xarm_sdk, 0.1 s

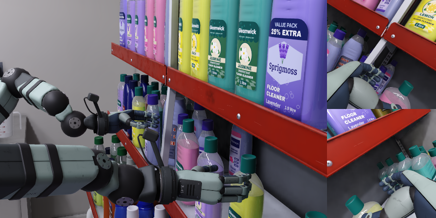R 651 -277 217, 86 49 -9, 50 -87 0, 60, tips 13 3 104, 17 75 105, 3 75 105, -10 76 102. L 602 102 218, 77 -63 -9, -64 -77 -4, 60, tips 13 -3 104, 18 -75 106, 3 -75 105, -11 -76 102. Camera 318 -917 513, 29 93 -24, 95 -30 1
right.set_servo_cartesian([651.0, -276.6, 216.9, 178.6, -84.6, 31.1])
right.set_gripper_position(628)
right.move_thumb(12.7, 3.1, 104.2)
right.move_index(17.2, 75.4, 105.1)
right.move_middle(2.8, 75.0, 105.3)
right.move_ring(-10.2, 76.1, 102.4)
left.set_servo_cartesian([601.8, 101.8, 218.3, -155.2, -84.2, -64.2])
left.set_gripper_position(633)
left.move_thumb(12.6, -2.7, 104.3)
left.move_index(17.7, -75.3, 105.6)
left.move_middle(3.0, -75.4, 105.4)
left.move_ring(-10.6, -75.9, 102.3)

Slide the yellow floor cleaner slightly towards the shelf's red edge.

right.set_servo_cartesian([656.1, -273.3, 217.0, 178.8, -84.6, 30.9])
right.set_gripper_position(631)
right.move_thumb(12.8, 3.9, 104.2)
right.move_index(17.2, 75.5, 105.1)
right.move_middle(2.9, 75.1, 105.3)
right.move_ring(-10.2, 75.6, 102.4)
left.set_gripper_position(629)
left.move_thumb(12.6, -3.6, 104.2)
left.move_index(17.6, -75.0, 105.6)
left.move_ring(-10.4, -76.4, 102.2)
